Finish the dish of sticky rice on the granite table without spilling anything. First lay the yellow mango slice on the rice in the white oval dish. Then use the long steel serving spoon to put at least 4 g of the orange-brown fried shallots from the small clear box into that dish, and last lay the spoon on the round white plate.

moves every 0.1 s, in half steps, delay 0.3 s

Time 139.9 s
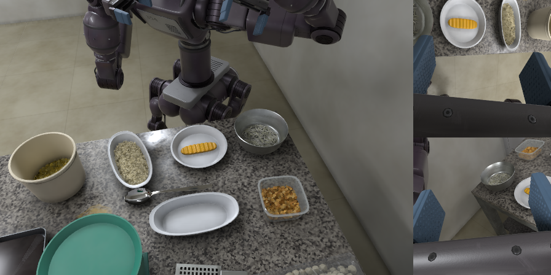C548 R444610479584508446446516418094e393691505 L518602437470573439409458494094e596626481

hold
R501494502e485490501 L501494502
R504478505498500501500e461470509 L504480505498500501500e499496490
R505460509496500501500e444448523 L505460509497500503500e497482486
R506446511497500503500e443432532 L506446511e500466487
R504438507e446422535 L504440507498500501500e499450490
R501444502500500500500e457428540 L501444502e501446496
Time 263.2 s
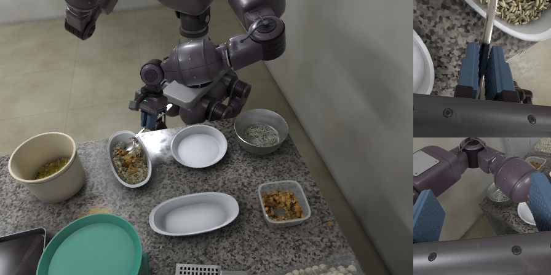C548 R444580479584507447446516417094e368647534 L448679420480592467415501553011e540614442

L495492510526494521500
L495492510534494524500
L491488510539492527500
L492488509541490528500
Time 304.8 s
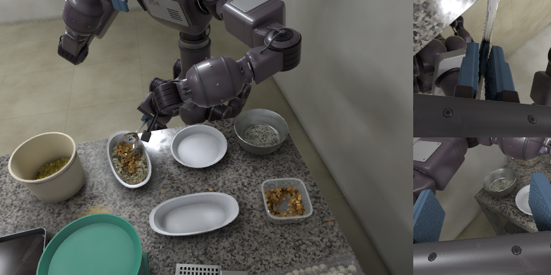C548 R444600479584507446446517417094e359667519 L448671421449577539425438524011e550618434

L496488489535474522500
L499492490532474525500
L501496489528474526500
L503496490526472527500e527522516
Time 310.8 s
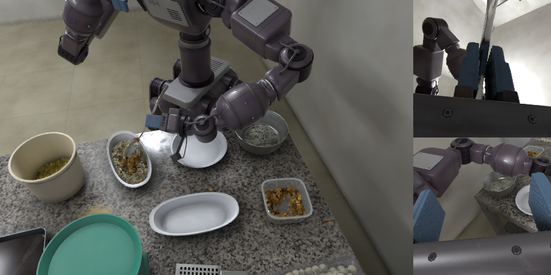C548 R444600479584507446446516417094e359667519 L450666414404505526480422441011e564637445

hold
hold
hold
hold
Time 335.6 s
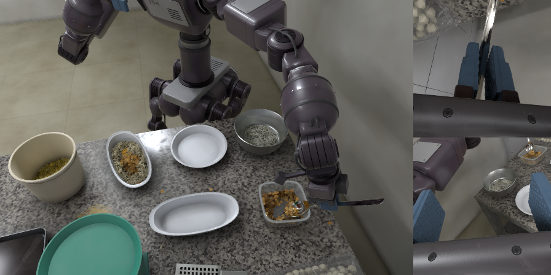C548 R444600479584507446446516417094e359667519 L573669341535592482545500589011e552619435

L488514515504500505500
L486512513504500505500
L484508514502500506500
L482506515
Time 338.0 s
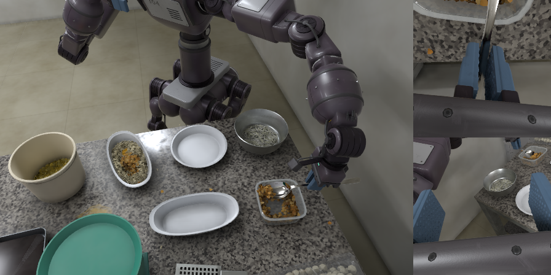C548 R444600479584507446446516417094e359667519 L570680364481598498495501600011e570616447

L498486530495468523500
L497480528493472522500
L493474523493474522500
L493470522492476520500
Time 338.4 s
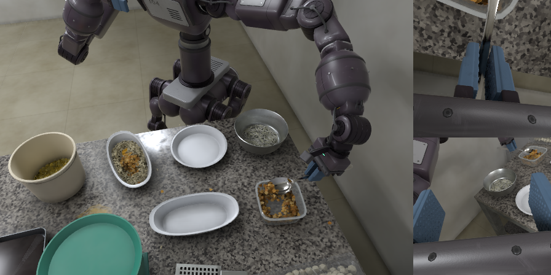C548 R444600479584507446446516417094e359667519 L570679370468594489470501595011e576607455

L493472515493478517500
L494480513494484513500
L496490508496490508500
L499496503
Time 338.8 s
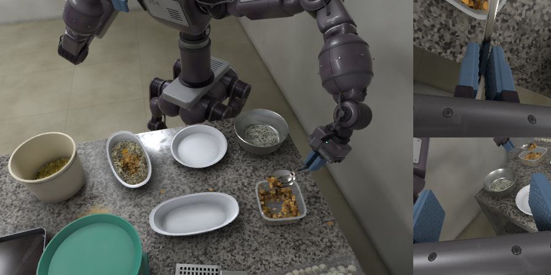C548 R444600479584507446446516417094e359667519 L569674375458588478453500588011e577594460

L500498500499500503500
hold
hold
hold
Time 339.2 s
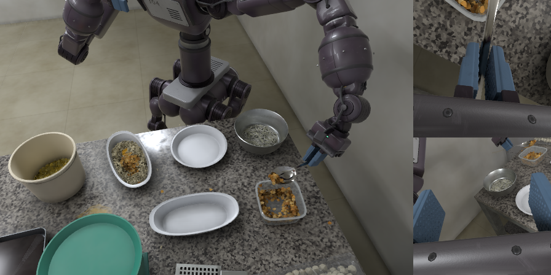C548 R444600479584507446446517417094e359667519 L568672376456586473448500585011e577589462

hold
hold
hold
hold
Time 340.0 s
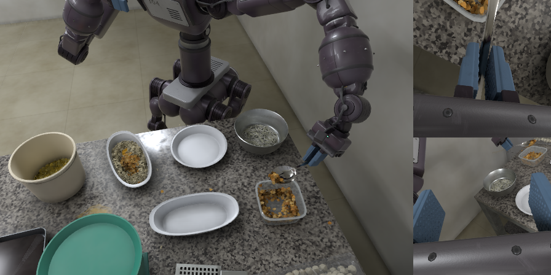C548 R444600479584507446446516417094e359667519 L568672376455585473448500585011e577589462

hold
hold
hold
hold
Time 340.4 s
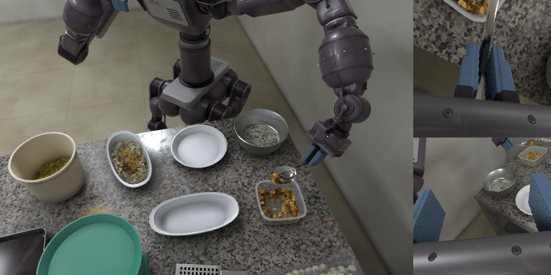C548 R444600479584507446446516417094e359667519 L568672376455585473448500585011e577589462

hold
hold
hold
hold
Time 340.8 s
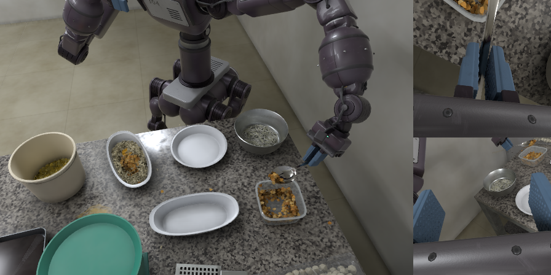C548 R444600479584507446446516417094e359667519 L568672376455585473448500585011e577589462

hold
hold
hold
hold
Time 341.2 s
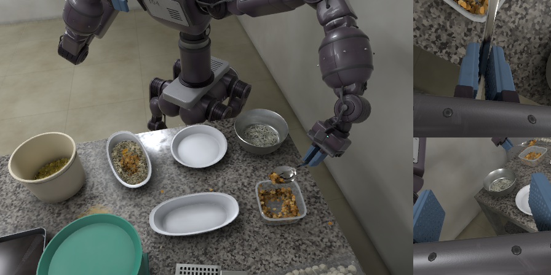C548 R444600479584507446446516417094e359667519 L568672376455585473448500585011e577589462

hold
hold
hold
hold
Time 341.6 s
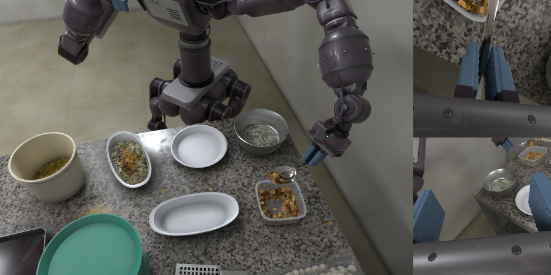C548 R444600479584507446446516417094e359667519 L568672376455585473448500585011e577589462

hold
hold
hold
hold
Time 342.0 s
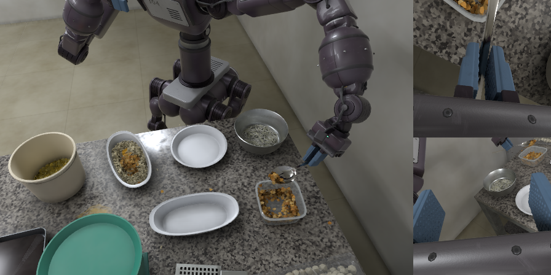C548 R444600479584507446446516417094e359667519 L568672376455585473448500585011e577589462

hold
hold
hold
hold
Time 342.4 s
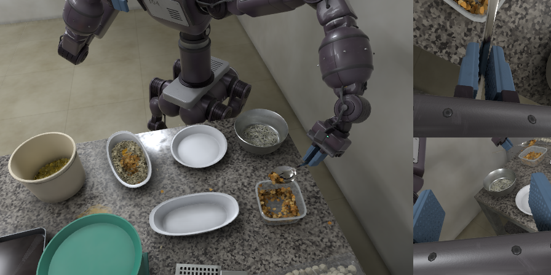C548 R444600479584507446446516417094e359667519 L568672376455585473448500585011e577589462

hold
hold
hold
hold
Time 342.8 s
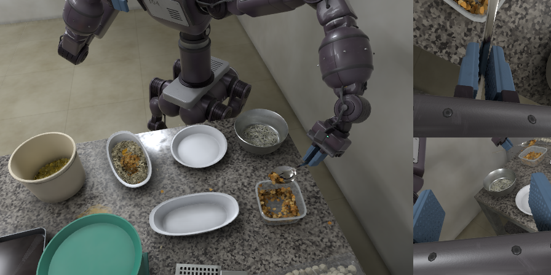C548 R444600479584507446446516417094e359667519 L568672376455585473448500585011e577589462

hold
hold
hold
hold
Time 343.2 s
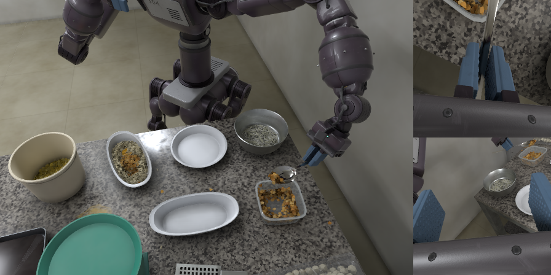C548 R444600479584507446446516417094e359667519 L568672376455585473448500585011e577589462

hold
hold
hold
hold
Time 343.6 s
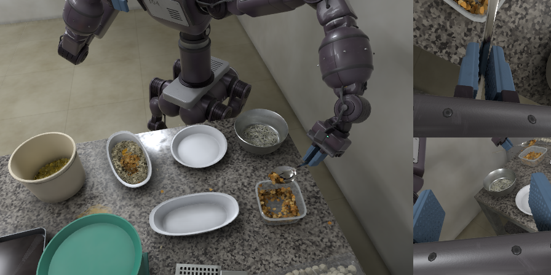C548 R444600479584507446446516417094e359667519 L568672376455585473448500585011e577589462

hold
hold
hold
hold
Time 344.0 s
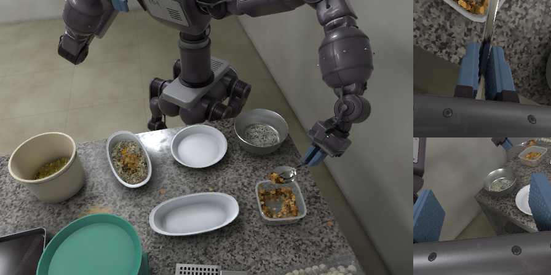C548 R444600479584507446446516417094e359667519 L568672376455585473448500585011e577589462

hold
hold
hold
hold
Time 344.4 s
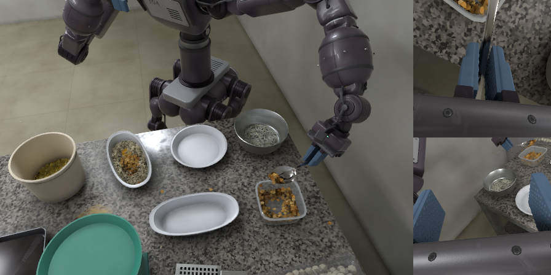C548 R444600479584507446446516417094e359667519 L568672376455585473448500585011e577589462

hold
hold
hold
hold
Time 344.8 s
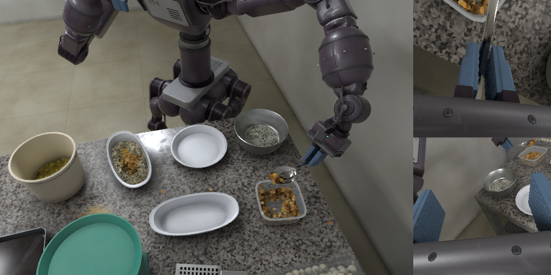C548 R444600479584507446446516417094e359667519 L568672376455585473448500585011e577589462

hold
hold
hold
hold
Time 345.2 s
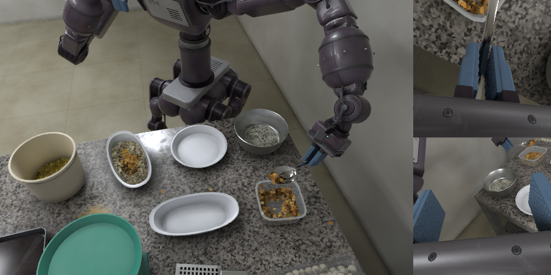C548 R444600479584507446446516417094e359667519 L568672376455585473448500585011e577589462

hold
hold
hold
hold
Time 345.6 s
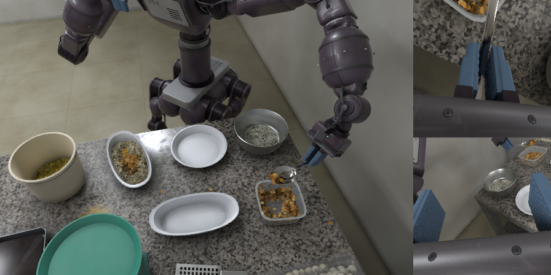C548 R444600479584507446446516417094e359667519 L568672376455585473448500585011e577589462

hold
hold
hold
hold
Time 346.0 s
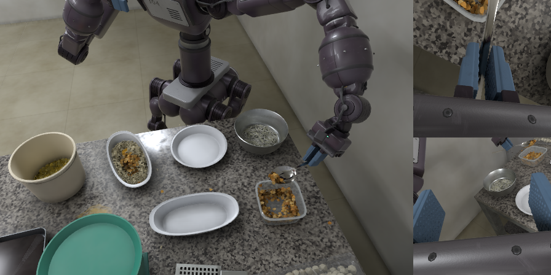C548 R444600479584507446446516417094e359667519 L568672376455585473448500585011e577589462

hold
hold
hold
hold
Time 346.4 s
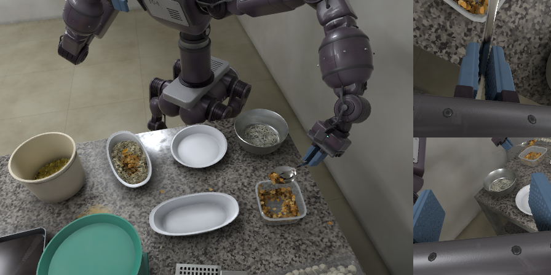C548 R444600479584507446446516417094e359667519 L568672376455585473448500585011e577589462

hold
hold
hold
hold
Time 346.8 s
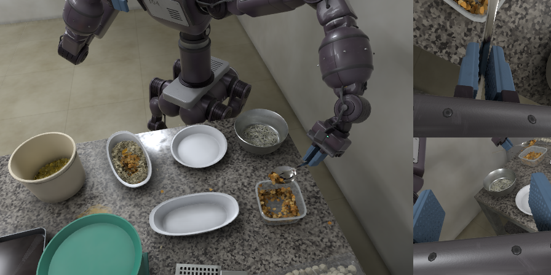C548 R444600479584507446446516417094e359667519 L568672376455585473448500585011e577589462

hold
hold
hold
hold
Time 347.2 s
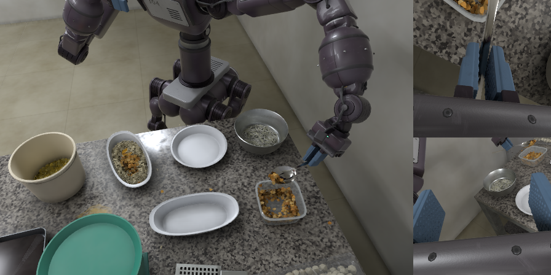C548 R444600479584507446446516417094e359667519 L568672376455585473448500585011e577589462

hold
hold
hold
hold
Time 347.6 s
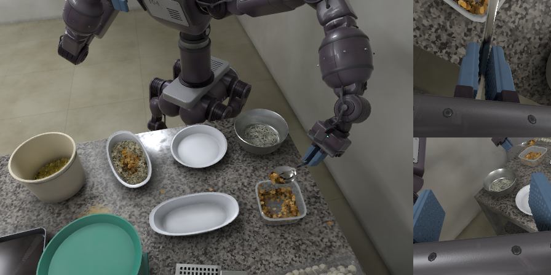C548 R444600479584507446446516417094e359667519 L568672376455585473448500585011e577589462

hold
hold
hold
hold
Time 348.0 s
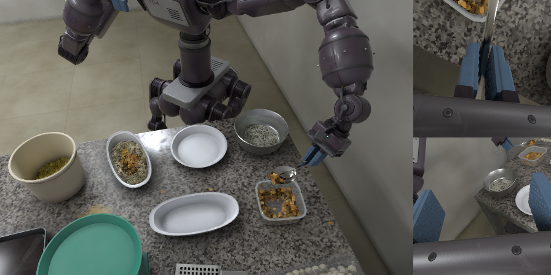C548 R444600479584507446446516417094e359667519 L568672376455585473448500585011e577589462

hold
hold
hold
hold
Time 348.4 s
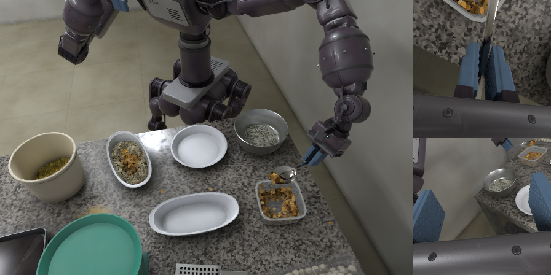C548 R444600479584507446446516417094e359667519 L568672376455585473448500585011e577589462

hold
hold
hold
hold
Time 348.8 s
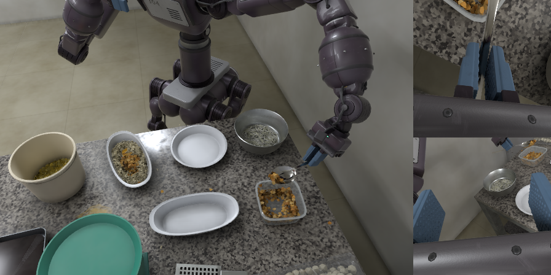C548 R444600479584507446446516417094e359667519 L568672376455585473448500585011e577589462

hold
hold
hold
hold
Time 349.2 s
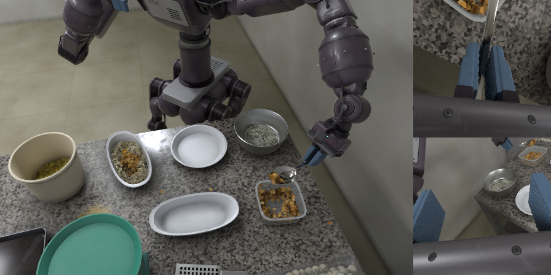C548 R444600479584507446446516417094e359667519 L568672376455585473448500585011e577589462

hold
hold
hold
hold
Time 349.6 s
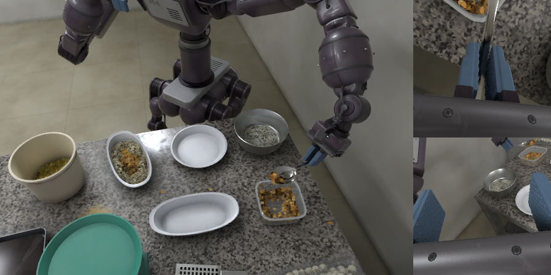C548 R444600479584507446446516417094e359667519 L568672376455585473448500585011e577589462

hold
hold
hold
hold
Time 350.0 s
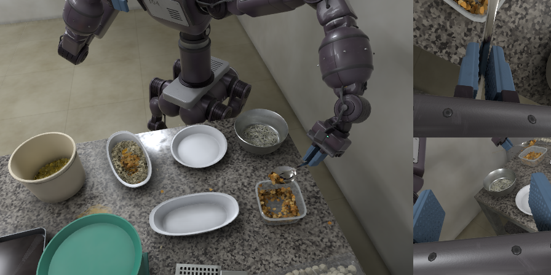C548 R444600479584507446446516417094e359667519 L568672376455585473448500585011e577589462

hold
hold
hold
hold
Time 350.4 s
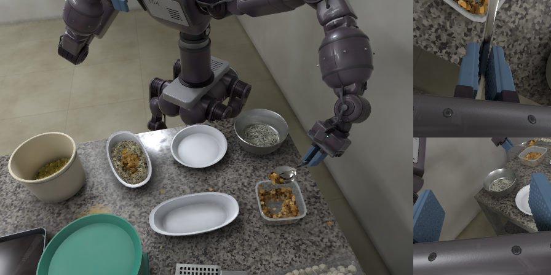C548 R444600479584507446446516417094e359667519 L568672376455585473448500585011e577589462

hold
hold
hold
hold
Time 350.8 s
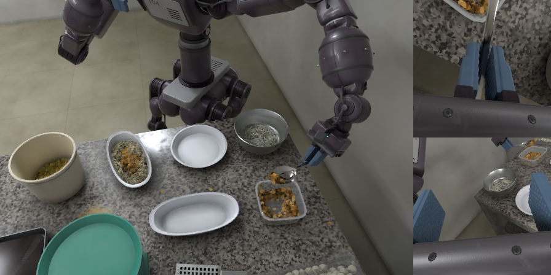C548 R444600479584507446446516417094e359667519 L568672376455585473448500585011e577589462

hold
hold
hold
hold
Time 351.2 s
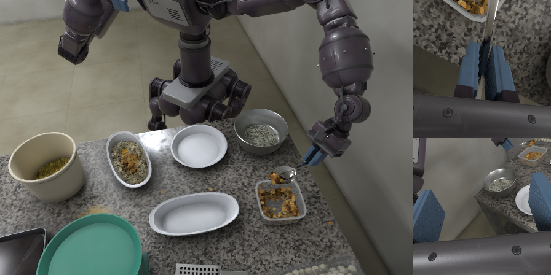C548 R444600479584507446446516417094e359667519 L568672376455585473448500585011e577589462

hold
hold
L497502499497500503500
L497504497494500508500
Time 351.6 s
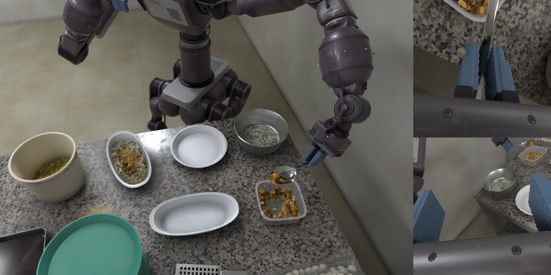C548 R444600479584507446446516417094e359667519 L568672376455585473448500585011e577589462

L497506497491500516500
L496508495487500519500
L494510494486500522500
L491508492487500523500
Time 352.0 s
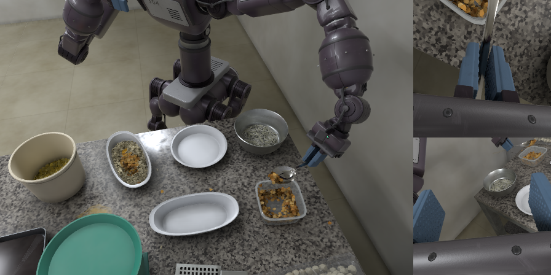C548 R444600479584507446446516417094e359667519 L568673376452583471448500585011e577589462

L489508493487500523500
L490506495487500519500
L492504494490500514500
L496502495493502511500
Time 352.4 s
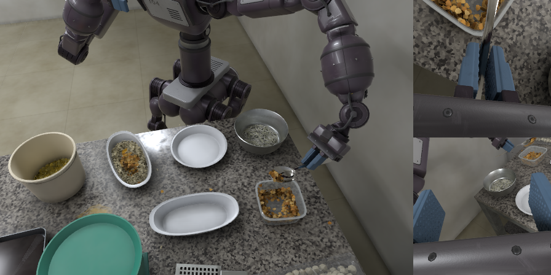C548 R444600479584507446446517417094e359667519 L566674375440571464448500585011e578593461

hold
L498502501499500503500
hold
hold
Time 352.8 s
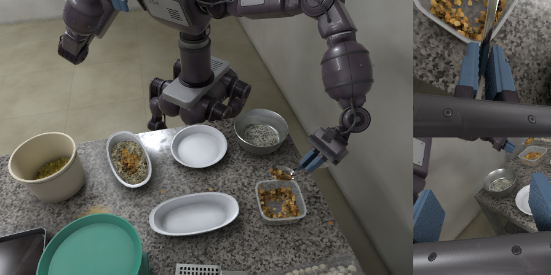C548 R444600479584507446446516417094e359667519 L565675374433563460449500586011e578596460

hold
hold
hold
hold
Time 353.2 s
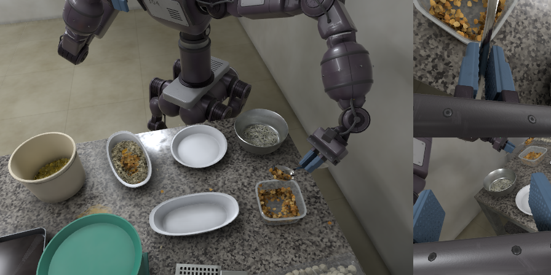C548 R444600479584507446446516417094e359667519 L565675374433562460448500586011e578596460

hold
hold
hold
hold
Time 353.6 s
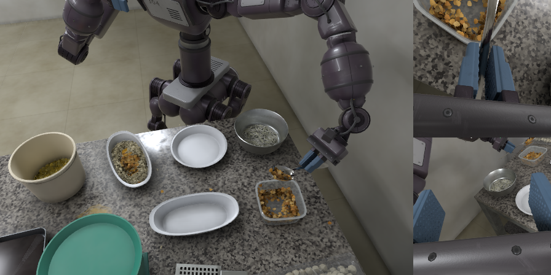C548 R444600479584507446446516417094e359667519 L565676374433562460448500586011e578596460

hold
hold
hold
hold
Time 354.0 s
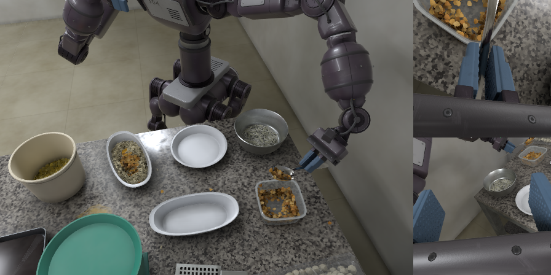C548 R444600479584507446446516417094e359667519 L565676374433562460448500586011e578596460

hold
hold
hold
hold
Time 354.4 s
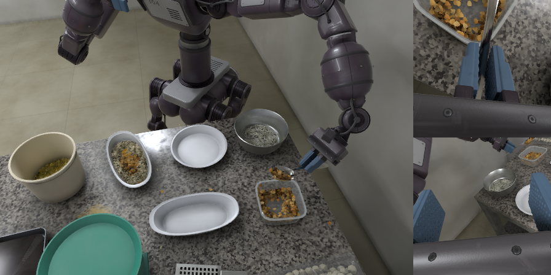C548 R444600479584507446446516417094e359667519 L565676374433562460448500586011e578596460

hold
hold
hold
hold
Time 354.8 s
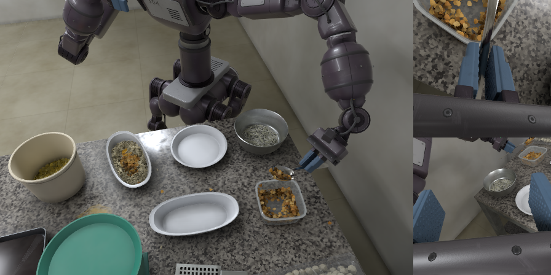C548 R444600479584507446446516417094e359667519 L565676374433562460448500586011e578596460

hold
hold
hold
hold
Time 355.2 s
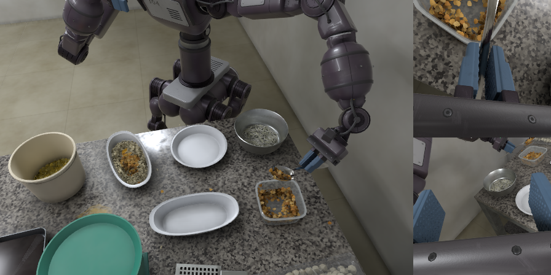C548 R444600479584507446446516417094e359667519 L565676374433562460448500586011e578596460

hold
hold
hold
hold
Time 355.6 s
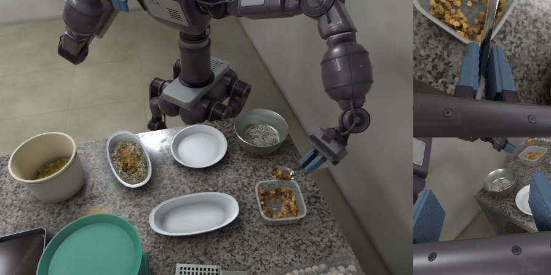C548 R444600479584507446446516417094e359667519 L565676374433562460448500586011e578596460

hold
hold
hold
hold
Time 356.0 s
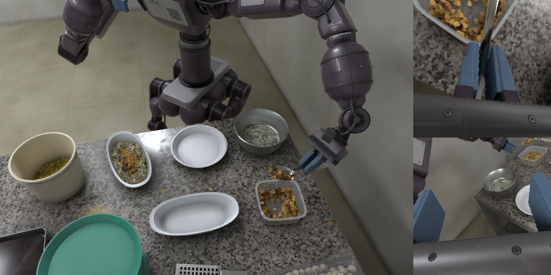C548 R444600479584507446446516417094e359667519 L565676374433562460448500586011e578596460

hold
hold
hold
hold
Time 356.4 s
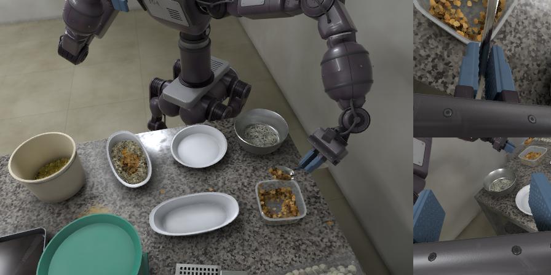C548 R444600479584507446446516417094e359667519 L565676374433562460448500586011e578596460

hold
hold
hold
hold
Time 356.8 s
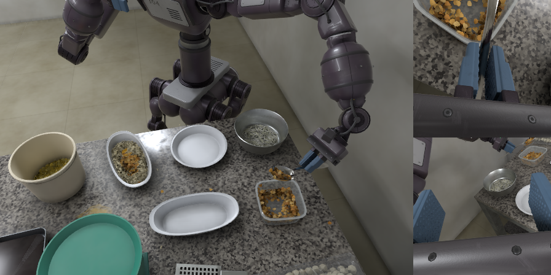C548 R444600479584507446446516417094e359667519 L565676374433562460448500586011e578596460

hold
L489498498499502498500
L475494496501504497500
L458490493502506495500
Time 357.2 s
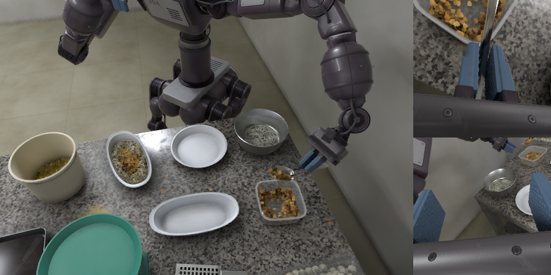C548 R444600479584507446446516417094e359667519 L565676374433562460448500586011e578596460

L444490492504508492500
L428488488505510490500
L417486486506510487500
L409484487506512487500
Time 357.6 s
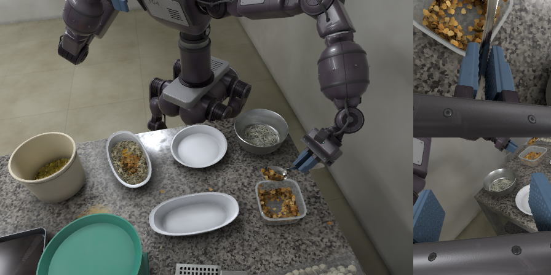C548 R444600479584507446446516417094e359667519 L559674373434565463451500587011e578596460

L404484492506512487500
L404486499504510488500
L403488506505508490500
L403492514505506490500
